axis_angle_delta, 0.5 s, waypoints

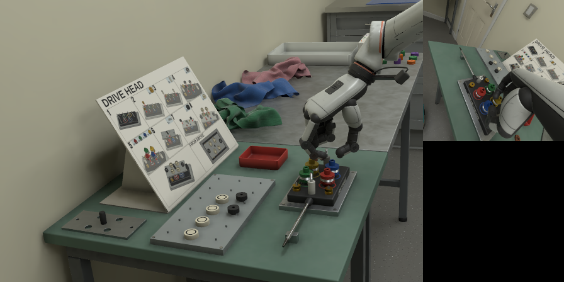R 366 -361 75, 2 0 -100, 95 30 2, 9, tips 24 45 155, 25 88 156, 9 63 94, -14 59 83, -31 57 75. Base. Camera 444 875 599, 15 -93 -35, -99 -12 -9

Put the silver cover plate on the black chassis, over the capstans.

position: 4.3 3.2 1.8; rotation: -0.20 0.02 -0.98 5.6; gripper: 1.0; thumb: 0.0 -0.1 0.0; index: 0.0 0.1 0.0; middle: -0.1 -0.1 1.1; ring: 0.0 -0.2 0.9; little: 0.1 -0.1 0.8
base: 0.0 0.0 0.0
